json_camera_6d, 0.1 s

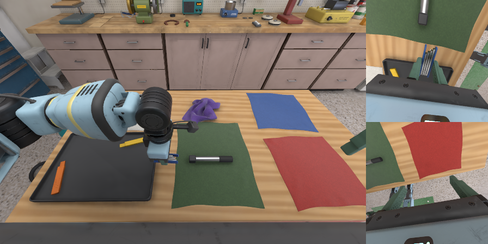R 410 55 295, 1 66 75, 100 -1 0, 110. L -58 111 452, 0 66 75, -6 75 -66, 27. Base. Head 0 49. Camera 1356, 0 -66 -75
{"right": {"position": [0.410, 0.055, 0.295], "rotation": [-0.002, -0.752, 0.659, 1.000, -0.007, -0.005], "gripper": 0.110}, "left": {"position": [-0.058, 0.111, 0.452], "rotation": [0.998, 0.041, -0.043, -0.060, 0.750, -0.659], "gripper": 0.027}, "base": [0.000, 0.000, 0.000], "head": [-0.001, 0.849]}

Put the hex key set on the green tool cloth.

{"right": {"position": [0.410, 0.055, 0.295], "rotation": [-0.002, -0.752, 0.659, 1.000, -0.006, -0.004], "gripper": 0.110}, "left": {"position": [-0.011, 0.120, 0.453], "rotation": [0.999, 0.021, -0.026, -0.033, 0.749, -0.661], "gripper": 0.000}, "base": [0.000, 0.000, 0.000], "head": [-0.001, 0.849]}
